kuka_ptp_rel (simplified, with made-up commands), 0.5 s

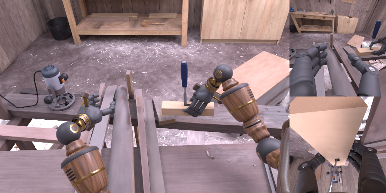R joints 44 29 78 50 -103 -131, 690 -374 910, 36 38 -85, -70 71 2, 44, tips 0 -34 145, 23 27 146, 0 28 147, -23 28 147. L joints 57 -7 65 50 -69 45, 817 -16 1064, 54 -80 -27, -83 -56 3, 55, tips 0 37 145, 23 -36 147, 0 -36 147, -23 -36 147. Torso joints 630. Camera 99 237 1711, 65 -40 -65, -58 -81 -8

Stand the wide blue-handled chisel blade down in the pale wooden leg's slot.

R: PTP_REL {A1 -5.32, A2 10.31, A3 -2.73, A4 10.64, A5 3.82, A6 -7.84}
R: GRIP(29.3)
L: PTP_REL {A1 -0.03, A2 0.10, A3 0.05, A4 0.13, A5 -0.06, A6 -0.06}
L: GRIP(55.8)
